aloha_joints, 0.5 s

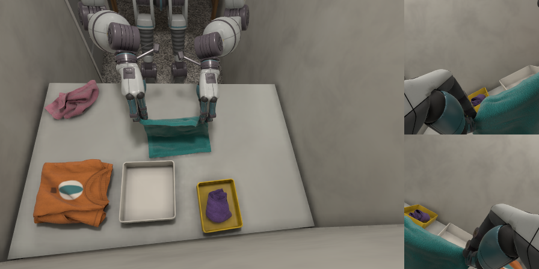R joints 16 13 -19 122 -10 -60 29, 658 -107 164, 48 7 -87, 88 -4 48, 0, tips 19 49 153, 31 57 153, 6 63 154. L joints 18 20 -25 119 -12 -58 40, 665 108 136, 48 -7 -87, -87 -4 -48, 0, tips 15 -51 152, 26 -66 155, 5 -59 154. Torso joints 550. Base. Camera 1035 -42 822, -40 18 -90, 14 98 13
[0.316, 0.355, -0.437, 2.076, -0.203, -1.012, 0.698, 0.00, 0.015, -0.051, 0.152, 0.026, -0.066, 0.155, 0.005, -0.059, 0.154, 0.277, 0.225, -0.324, 2.131, -0.167, -1.052, 0.503, 0.00, 0.019, 0.049, 0.153, 0.031, 0.057, 0.153, 0.006, 0.063, 0.154, 0.550, 0.000, 0.000, 0.000]

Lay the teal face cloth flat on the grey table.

[0.215, 0.355, -0.434, 2.118, -0.280, -0.968, 0.731, 0.00, 0.024, -0.074, 0.142, 0.028, -0.046, 0.147, 0.006, -0.052, 0.150, 0.163, 0.229, -0.326, 2.180, -0.224, -0.990, 0.525, 0.00, 0.025, 0.078, 0.142, 0.028, 0.042, 0.146, 0.007, 0.054, 0.150, 0.550, 0.000, 0.000, 0.000]
